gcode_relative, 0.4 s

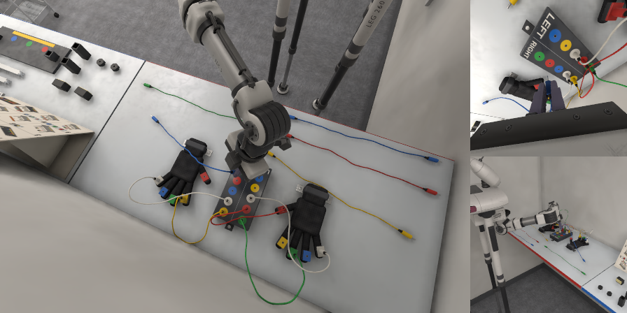R 781 20 981, 28 -19 -94, 53 85 -1, 11. Base. Camera 873 119 1534, -21 -21 -95, -50 86 -7

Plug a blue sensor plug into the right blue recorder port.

G91 G1 X26.4 Y9.5 Z-2.5 A-6.9 B-11.7 C10.6 S0.0
